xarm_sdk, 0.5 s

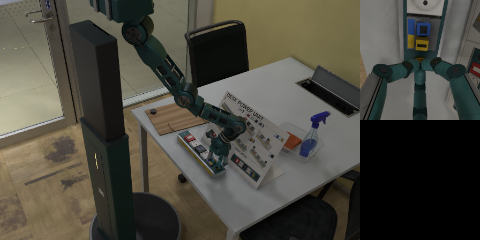R 289 -315 69, 1 0 -100, 84 -54 1, 4, tips 0 -10 152, 9 5 152, -9 5 152. Base. Camera -669 -1160 1323, 51 60 -62, 78 -63 2
arm.set_servo_cartesian([289.4, -315.4, 69.0, 179.4, -0.1, 57.6])
arm.set_gripper_position(22)
arm.move_thumb(0.0, -10.0, 152.1)
arm.move_index(9.4, 5.4, 152.5)
arm.move_middle(-8.5, 4.9, 152.5)
base.move(0.0, 0.0, 0.0)

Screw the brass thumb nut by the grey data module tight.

arm.set_servo_cartesian([289.4, -313.9, 67.0, 179.7, 0.2, 118.3])
arm.set_gripper_position(28)
arm.move_thumb(0.0, -10.1, 152.2)
arm.move_index(10.0, 6.2, 153.0)
arm.move_middle(-9.8, 5.7, 153.4)
base.move(-0.1, 0.0, 0.0)
